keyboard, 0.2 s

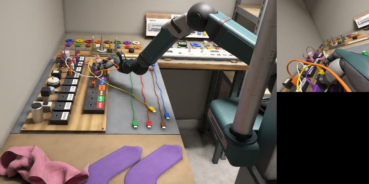R -163 543 1180, -92 39 -2, -2 -1 100, 14, tips 15 27 124, 15 67 125, 7 44 73. Base. Camera 608, 3 49 87, 100 -6 0

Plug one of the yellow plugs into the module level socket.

> middle 0 0 1
